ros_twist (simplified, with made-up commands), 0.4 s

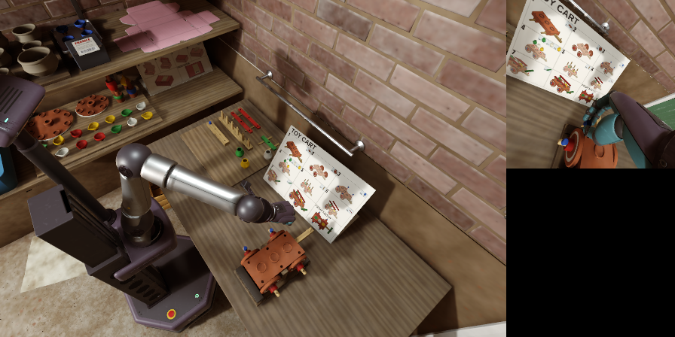R 481 -331 994, 3 -1 -100, 98 -19 3, 5, tips 14 37 124, 24 57 125, 6 57 125, -10 43 56, -22 41 51. Base. Camera 169 -610 1865, 34 48 -81, 81 -58 -1

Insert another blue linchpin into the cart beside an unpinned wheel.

twist: {linear: {x: -0.037, y: -0.230, z: 0.031}, angular: {x: 0.01, y: 0.00, z: -0.12}}
gripper: {position: 0.000}
thumb: {thumb_x: 0.000, thumb_y: 0.000, thumb_z: 0.000}
index: {index_x: -0.001, index_y: -0.003, index_z: -0.001}
middle: {middle_x: 0.000, middle_y: -0.002, middle_z: -0.001}
ring: {ring_x: 0.000, ring_y: 0.000, ring_z: 0.000}
little: {little_x: -0.001, little_y: 0.003, little_z: -0.002}
cmd_vel: {linear: {x: 0.000, y: 0.000}, angular: {z: 0.000}}
